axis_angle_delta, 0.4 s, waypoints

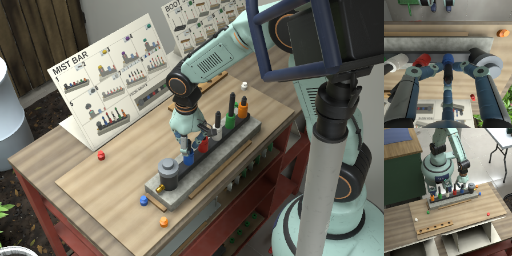R 373 91 146, -4 0 -100, 50 87 -2, 21, tips 0 -19 146, 17 9 146, -14 8 145. Base. Camera -176 682 1082, 46 -51 -73, -74 -67 0

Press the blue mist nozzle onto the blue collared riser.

position: 0.0 0.0 1.3; gripper: 2.7; thumb: 0.0 -0.2 0.0; index: 0.1 0.1 0.0; middle: -0.4 0.3 0.1
base: 0.0 0.0 0.0
